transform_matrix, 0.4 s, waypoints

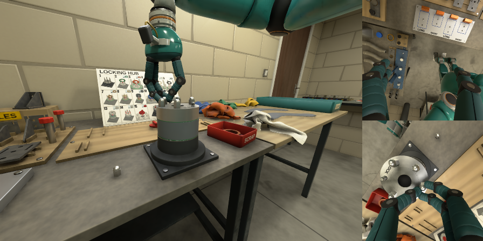R 446 -234 999, 0 0 -100, 82 57 0, 0, tips 0 -10 145, 12 11 147, -12 -2 142. L 338 402 1264, 1 0 -100, 0 -100 0, 126, tips 0 75 145, 12 -74 147, -12 -74 147. Base. Head -40 15. Camera 175 -60 1021, 74 -62 -26, -64 -77 0
right matrix: -0.571 0.821 -0.002 0.446 0.821 0.571 -0.001 -0.234 0.000 -0.002 -1.000 0.999; gripper: 0.000; thumb: 0.000 -0.010 0.145; index: 0.012 0.011 0.147; middle: -0.012 -0.002 0.142
left matrix: 1.000 0.000 0.007 0.338 0.000 -1.000 0.001 0.402 0.007 -0.001 -1.000 1.264; gripper: 0.126; thumb: 0.000 0.075 0.145; index: 0.012 -0.074 0.147; middle: -0.012 -0.074 0.147
base: 0.000 0.000 0.000
head: -0.698 0.262

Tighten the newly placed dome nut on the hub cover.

right matrix: 0.274 0.962 0.001 0.443 0.962 -0.274 0.002 -0.234 0.002 0.000 -1.000 0.999; thumb: 0.000 0.008 0.135; index: 0.012 -0.007 0.139; middle: -0.012 -0.007 0.139
left matrix: 1.000 0.000 0.001 0.338 0.000 -1.000 0.000 0.403 0.001 0.000 -1.000 1.264
base: 0.000 0.000 0.001
